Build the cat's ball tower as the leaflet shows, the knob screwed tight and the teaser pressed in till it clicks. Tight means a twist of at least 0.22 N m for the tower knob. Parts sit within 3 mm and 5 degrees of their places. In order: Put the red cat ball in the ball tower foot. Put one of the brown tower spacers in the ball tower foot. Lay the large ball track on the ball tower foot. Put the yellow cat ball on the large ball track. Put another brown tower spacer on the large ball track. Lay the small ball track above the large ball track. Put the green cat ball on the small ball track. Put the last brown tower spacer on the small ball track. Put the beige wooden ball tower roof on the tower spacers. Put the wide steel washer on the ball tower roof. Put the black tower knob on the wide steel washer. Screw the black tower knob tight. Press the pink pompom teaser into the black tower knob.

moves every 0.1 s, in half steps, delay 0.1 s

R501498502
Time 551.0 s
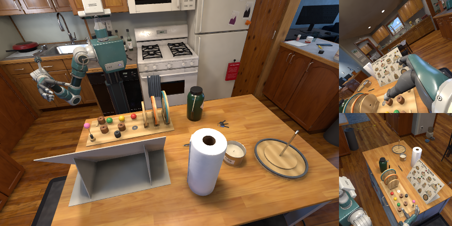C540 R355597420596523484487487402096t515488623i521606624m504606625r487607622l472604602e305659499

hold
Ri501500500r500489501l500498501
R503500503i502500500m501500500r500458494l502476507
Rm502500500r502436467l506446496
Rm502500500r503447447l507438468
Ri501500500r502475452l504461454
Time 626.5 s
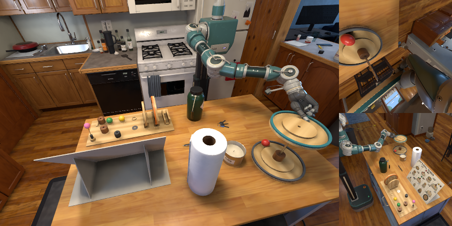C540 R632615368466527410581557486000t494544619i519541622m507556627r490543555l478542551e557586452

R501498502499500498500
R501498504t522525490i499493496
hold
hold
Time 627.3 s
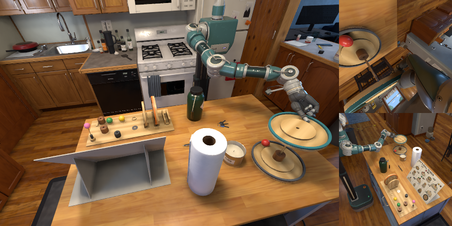C540 R632615368466527410582556486000t495544619i522542622m507556627r490543555l478542551e557587452

Ri497492496
hold
hold
hold
R499500502
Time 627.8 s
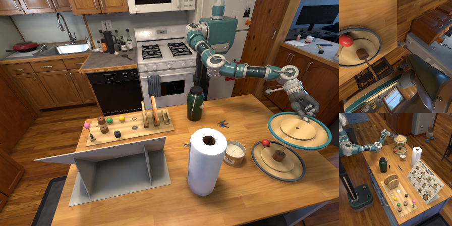C540 R632615368466527410582556486000t495544619i521542622m507556627r490543555l478542551e557586452

R499502502
R501504502i497491495m498481490
R501504502e506492498
R501506504e503488497
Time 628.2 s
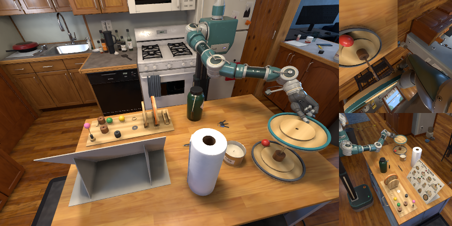C540 R632616368466527410582556486000t495544619i522542622m507556627r490543555l478542551e557587452

R499506504e503488497
R501508504e504494501
R501506504e506496500
R501504504
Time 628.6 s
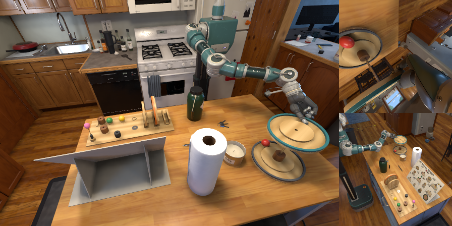C540 R632618368466527410582556486000t496544619i522542622m508556627r490543555l478542551e557585452

hold
hold
hold
R499502504499498502500
R499504504497498505500
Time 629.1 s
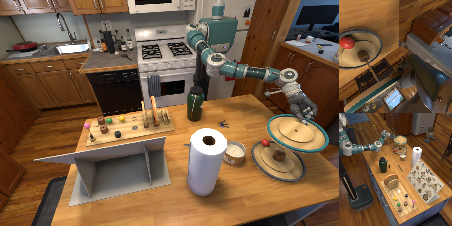C540 R632618368466527410582556486000t496544619i522542622m508556627r490543555l478542551e557585452

R497508505498496507500
R497508505496494507500
R497510505496494507500i497491494m497482491
R498508507498496507500
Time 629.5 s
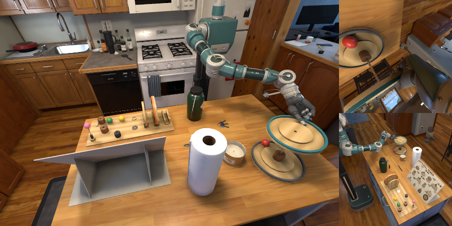C540 R631620368468524408580559488000t496544619i522542622m508556627r490543555l478542551e556586452

R500510506500496506500
R498514507499494504500
R498516507497494503500t522527490i497489494m502481490
R498514507497494503500
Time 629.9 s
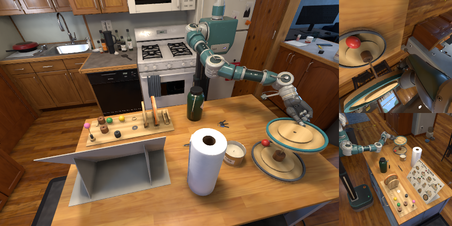C540 R631623368471523407578562490000t493543619i521542622m503556627r490543555l478542551e555587452

R497512505499496502500
R497510505
R499504504499498502500
hold
